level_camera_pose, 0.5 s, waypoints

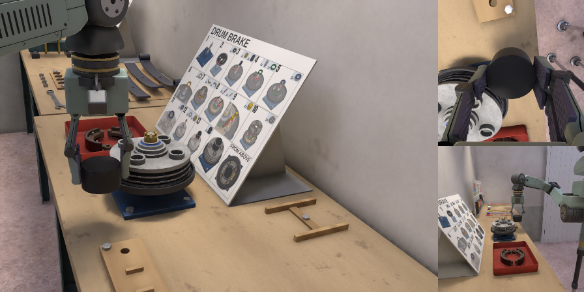R -160 300 601, 0 100 0, -97 0 -24, 57. Base. Camera 410, 3 39 92, 100 -7 0
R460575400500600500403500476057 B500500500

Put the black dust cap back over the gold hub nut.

R470560420500600500403500475045
